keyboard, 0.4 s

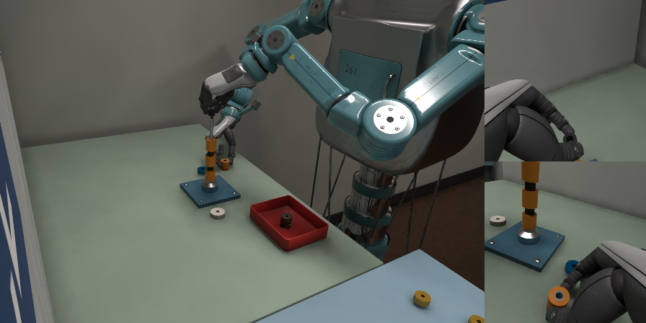R -23 493 1028, 26 87 -43, -86 0 -52, 9, tips 15 30 124, 16 65 125, 6 43 71. L -56 285 880, -26 87 43, 86 0 52, 3, tips 16 -34 124, 16 -59 125, 7 -45 63. Base. Camera 514, 3 43 90, 100 -6 0

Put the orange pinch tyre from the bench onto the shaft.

R> r9 x9 middle 0 0 -3 L> f20 x3
